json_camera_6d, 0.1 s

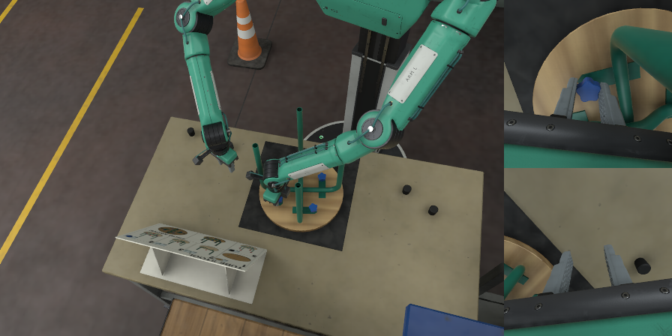R -93 -10 1532, 13 48 87, -75 -53 40, 43. L 95 111 1516, 11 46 88, 48 -80 35, 29. Base. Camera 1431, -12 -48 -87
{"right": {"position": [-0.093, -0.010, 1.532], "rotation": [-0.654, 0.700, -0.289, -0.746, -0.531, 0.401], "gripper": 0.043}, "left": {"position": [0.095, 0.111, 1.516], "rotation": [-0.868, -0.387, 0.312, 0.484, -0.801, 0.351], "gripper": 0.029}, "base": [0.000, 0.000, 0.000]}

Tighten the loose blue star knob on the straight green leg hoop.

{"right": {"position": [-0.093, -0.010, 1.532], "rotation": [-0.654, 0.700, -0.289, -0.746, -0.532, 0.400], "gripper": 0.043}, "left": {"position": [0.096, 0.112, 1.518], "rotation": [-0.498, -0.724, 0.477, 0.857, -0.496, 0.142], "gripper": 0.019}, "base": [0.000, 0.000, 0.000]}
